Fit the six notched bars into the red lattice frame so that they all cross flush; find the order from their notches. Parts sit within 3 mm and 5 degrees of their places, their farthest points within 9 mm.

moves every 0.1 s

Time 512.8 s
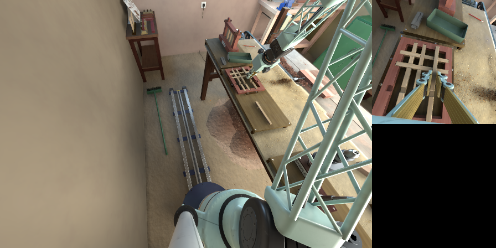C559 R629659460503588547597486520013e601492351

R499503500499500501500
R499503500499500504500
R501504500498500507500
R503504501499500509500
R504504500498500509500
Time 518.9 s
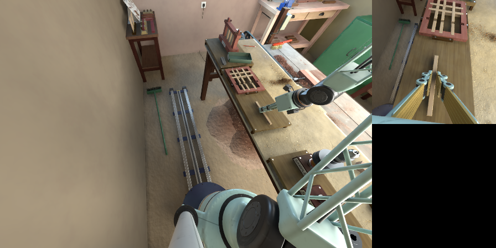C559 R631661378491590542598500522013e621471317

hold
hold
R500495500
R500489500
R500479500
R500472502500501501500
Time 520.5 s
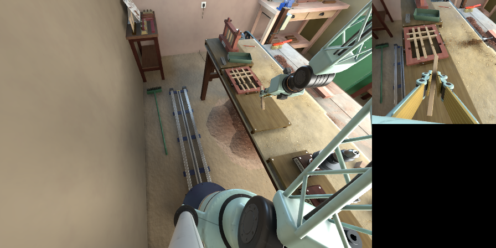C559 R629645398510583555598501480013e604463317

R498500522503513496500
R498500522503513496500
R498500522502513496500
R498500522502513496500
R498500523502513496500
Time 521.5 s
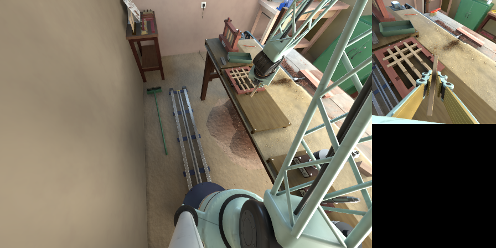C559 R627645422543578545576495436013e581471336

R497500523501516500500
R498499523502516502500
R497500522502516503500
R498501522502517505500
R497500523502518506500
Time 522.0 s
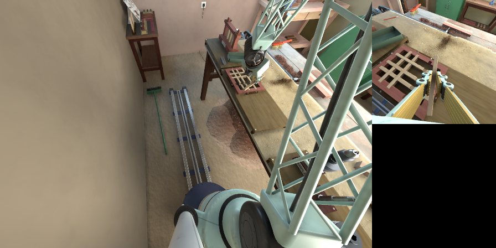C559 R626645434551580532554500416013e574477344

R497499522503517508500
R497500521504516509500
R498500520504515510500
R498502518504513510500
R499508515503510509500
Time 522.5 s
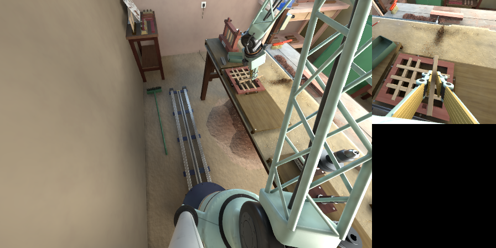C559 R624646444545587522527510404013e575482349

R499514511503507508500
R499518508502505506500
R499519505502503503500
R500515502
R500511500
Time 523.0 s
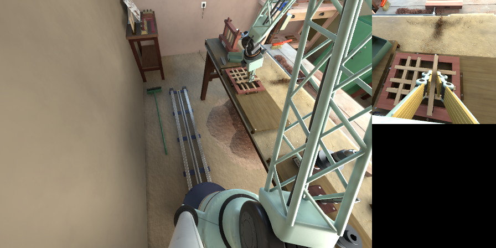C559 R624654447540589521520514403013e577488354

R500506499
hold
R500500500
hold
hold
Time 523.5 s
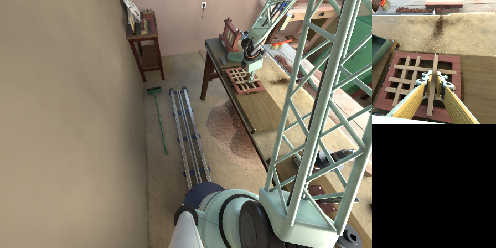C559 R624655447540589521520514403013e578489355

R500502500499501501500
R500505500
R500507500
R500506500
R500504500
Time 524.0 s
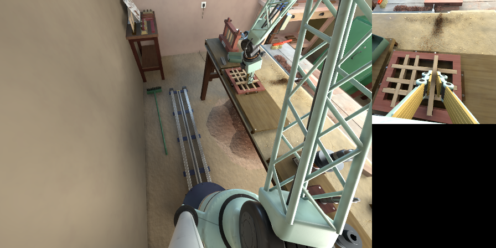C559 R624658447540590520519514403013e578491356

R500504500
R500503499
R500502498499500500500
R500503499495500499500
R500504501492501499500
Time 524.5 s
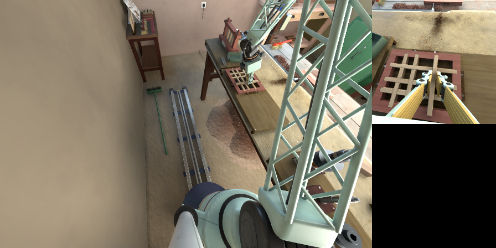C559 R624659447540590516519509402013e578492357

R500506502491501498500
R500506502494500498500
R500503501497499498500
hold
hold
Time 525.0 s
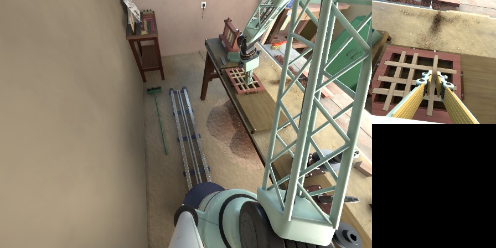C559 R624661448542590508519500402013e576498362

R500500500
hold
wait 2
R500500500500500500510
R500500500500500500508
hold
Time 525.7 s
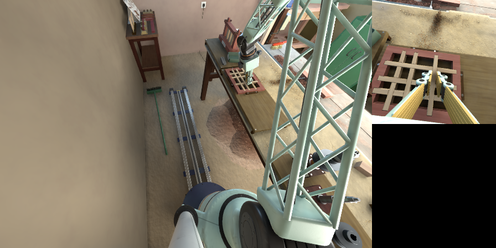C559 R624661448542590508519500402016e576498362

hold
hold
R500496500
R500491500
R500482499
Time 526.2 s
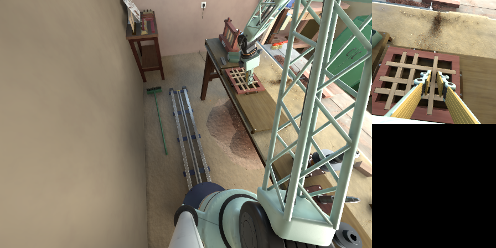C559 R624658448542590508519500402022e576497361

R499473498
R498462493
R496456488500501500524
R495456483
R494460481499500500540
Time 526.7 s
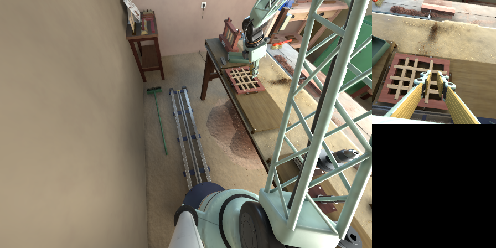C559 R622638442542590509519501402025e574483350

R495468483499500500540
R496477487499501500536
R498486492
R499492495
hold
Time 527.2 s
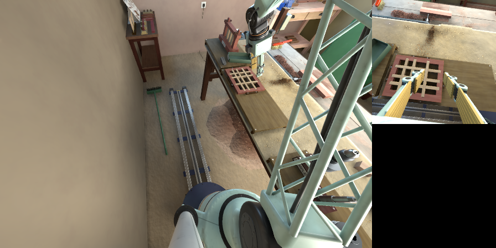C559 R620628437542590508519500402068e572475342

R500500500499500500500
hold
hold
hold
hold
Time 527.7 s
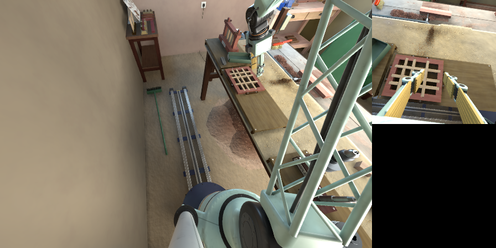C559 R620628437542590508519500402068e572475342

hold
hold
hold
hold
hold
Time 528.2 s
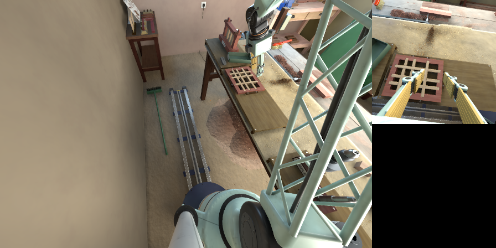C559 R620628437542590508519500402068e572475342

done
